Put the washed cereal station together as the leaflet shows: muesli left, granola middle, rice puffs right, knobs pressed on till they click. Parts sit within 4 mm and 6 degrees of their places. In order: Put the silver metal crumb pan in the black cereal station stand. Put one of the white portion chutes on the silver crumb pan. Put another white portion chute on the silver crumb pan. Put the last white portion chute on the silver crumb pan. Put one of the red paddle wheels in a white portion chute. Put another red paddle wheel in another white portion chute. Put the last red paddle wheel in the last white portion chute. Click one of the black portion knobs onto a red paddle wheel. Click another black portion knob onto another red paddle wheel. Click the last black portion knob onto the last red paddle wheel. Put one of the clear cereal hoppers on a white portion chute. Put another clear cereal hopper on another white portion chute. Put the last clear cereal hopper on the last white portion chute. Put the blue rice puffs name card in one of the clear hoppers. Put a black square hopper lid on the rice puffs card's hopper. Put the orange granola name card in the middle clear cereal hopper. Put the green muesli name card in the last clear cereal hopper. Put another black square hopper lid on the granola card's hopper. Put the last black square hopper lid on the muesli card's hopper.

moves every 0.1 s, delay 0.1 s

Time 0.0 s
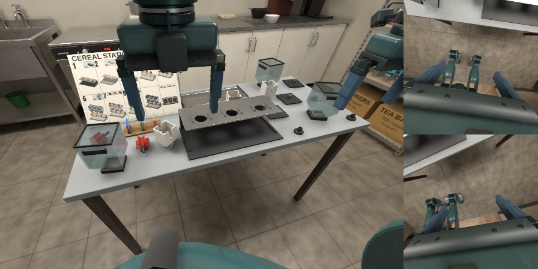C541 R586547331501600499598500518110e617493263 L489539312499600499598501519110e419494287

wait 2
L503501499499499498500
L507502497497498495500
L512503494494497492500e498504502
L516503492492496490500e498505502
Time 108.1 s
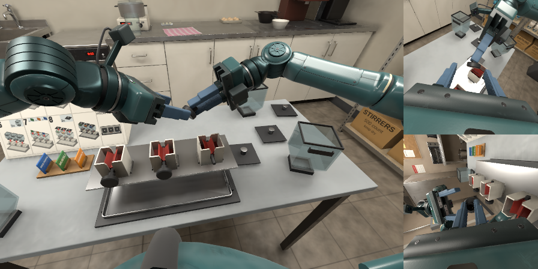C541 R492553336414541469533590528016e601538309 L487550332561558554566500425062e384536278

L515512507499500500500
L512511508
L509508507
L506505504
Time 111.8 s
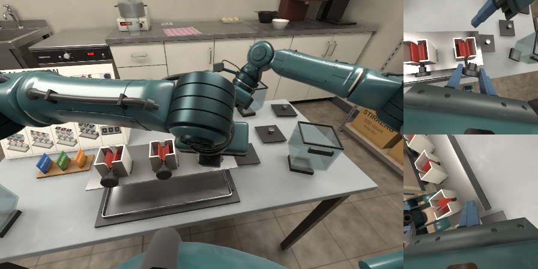C541 R508581353455587479503525597000e592536315 L507571316510585551599494491036e425527302

R479515488512482492500 L501537492497479504500e530512504
R485508492507489494500 L501523495499487503500e519505502
R493504496503495497500 L501511498499494501500e510498500
hold
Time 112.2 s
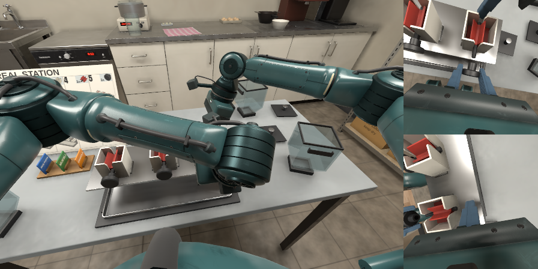C541 R501587349470594484481511598000e583536319 L508585313491587549598501518036e439532304

hold
R500499500
hold
hold
hold
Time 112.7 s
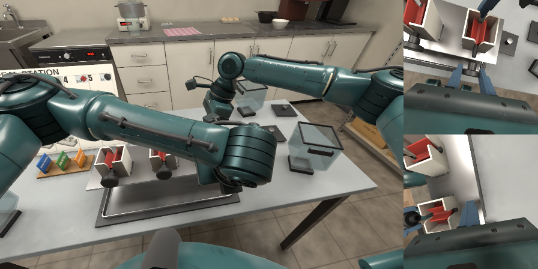C541 R501587349470594484481511598000e582535320 L508585313491587548598500519036e440531304

R500500498 L500503501501499500500
R501500495 L499506503502499501500
R501501493 L499506506502499501500
R501501492 L499505507
R501500493 L499503506501499500500
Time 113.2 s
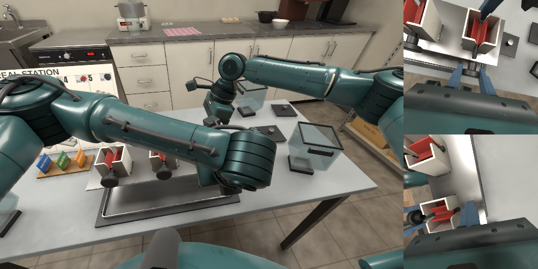C541 R501587347470594484481511598000e583535319 L508587314489586550598501520036e440531304

R501500495501500500500 L498501506
L498500507
R500500499 L498500508
L499500507
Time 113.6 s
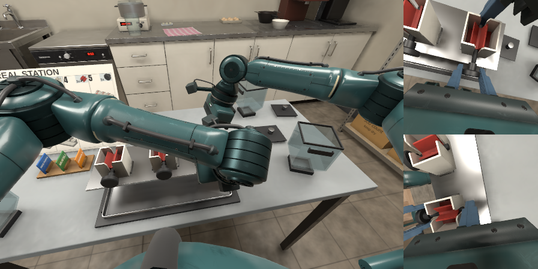C541 R501587345470594485481510598000e585536319 L507587317489586550598500521036e439532304

L499500505
hold
L500500501
hold
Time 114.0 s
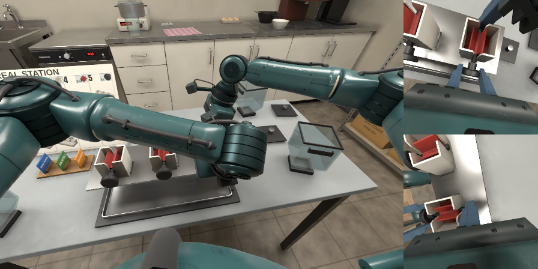C541 R501587344470594485481510598000e585535318 L507587319489586550598500521036e439532304

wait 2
R500500499 L500500501
R501500497 L499500504
R501500496 L498501507
R501500496 L498502509
